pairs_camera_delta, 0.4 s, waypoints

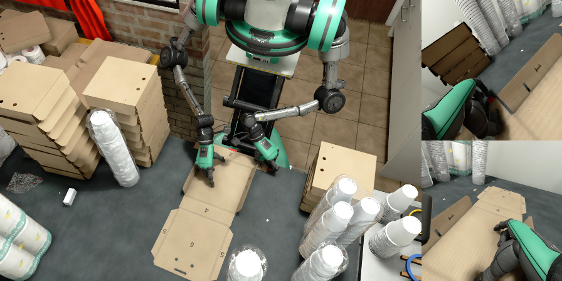R 27 132 1331, 41 63 66, -36 77 -52, 76, tips 17 -17 121, 15 105 123, 7 44 74, -10 40 66, -22 39 59. L 224 111 1353, 6 69 72, -74 -45 50, 23, tips 17 -23 105, 16 -78 108, 6 -44 64, -10 -41 58, -22 -41 52. Base. Camera 1192, -2 -55 -83

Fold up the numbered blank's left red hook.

R: position x=+1 y=+8 z=+18 rotation rx=+0.8 ry=-0.2 rz=+0.3 grip=-15 thumb thumb_x=-6 thumb_y=+10 thumb_z=+2 index index_x=-1 index_y=-14 index_z=+3 middle middle_x=+0 middle_y=+0 middle_z=+0 ring ring_x=+0 ring_y=+0 ring_z=+0 little little_x=+0 little_y=+0 little_z=+0 | L: position x=+1 y=-2 z=-8 rotation rx=+2.1 ry=-4.3 rz=+3.2 grip=-3 thumb thumb_x=+0 thumb_y=+2 thumb_z=+1 index index_x=+1 index_y=+6 index_z=-1 middle middle_x=+0 middle_y=+0 middle_z=+3 ring ring_x=+0 ring_y=+0 ring_z=+2 little little_x=+0 little_y=+1 little_z=+2 | base forward=+0 left=+0 turn_left=+0.0
